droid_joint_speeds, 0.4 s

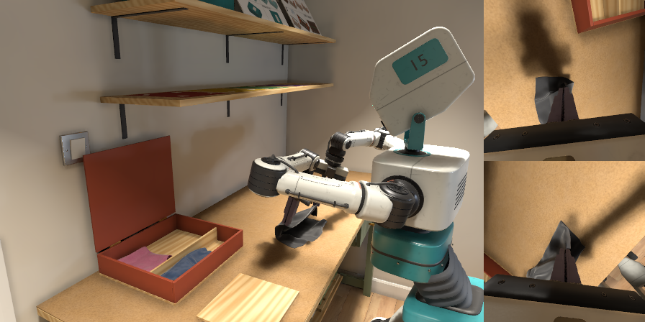R joints 99 41 -86 123 88 -83 -37, 415 -92 97, 25 17 -95, -83 -47 -30, 2. L joints 105 37 -97 123 82 -79 -3, 434 96 79, 33 -8 -94, 94 1 33, 2. Torso joints 253. Base. Camera -179 1092 596, 62 -75 -25, -77 -63 -1

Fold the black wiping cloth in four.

[-0.01, -0.01, -0.02, 0.13, 0.01, -0.04, -0.02, 0.97, 0.01, 0.01, -0.05, 0.06, 0.02, 0.05, 0.01, 0.97, 0.002, 0.000, 0.000, 0.000]
